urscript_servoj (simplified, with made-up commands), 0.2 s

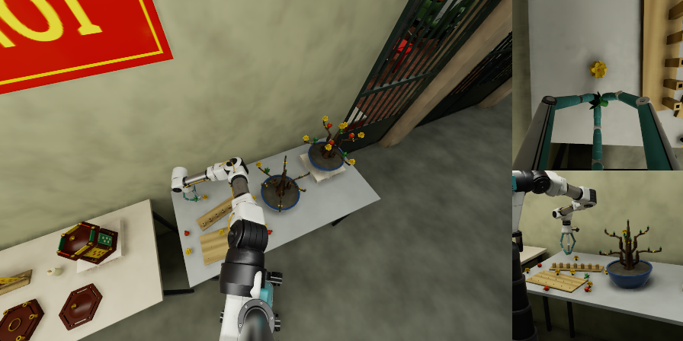R joints 32 66 -54 84 75 -72 -85, 458 -545 55, -6 6 -100, -14 99 7, 18, tips 0 -15 199, 14 8 199, -13 7 199. Torso joints 523. Base. Head -83 58. Camera -17 -81 1254, 6 -52 -85, -99 -12 0
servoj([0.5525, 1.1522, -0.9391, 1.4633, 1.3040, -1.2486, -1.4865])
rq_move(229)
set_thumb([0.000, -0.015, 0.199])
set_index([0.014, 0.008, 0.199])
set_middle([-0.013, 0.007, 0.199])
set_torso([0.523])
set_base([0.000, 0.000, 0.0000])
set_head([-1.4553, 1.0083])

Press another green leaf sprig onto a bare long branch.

servoj([0.4836, 1.2668, -0.9399, 1.7083, 1.3241, -1.3204, -1.1866])
rq_move(250)
set_thumb([0.000, -0.005, 0.196])
set_index([0.002, 0.001, 0.194])
set_middle([0.000, 0.000, 0.194])
set_base([0.000, 0.000, 0.0001])
set_head([-1.4536, 1.0083])
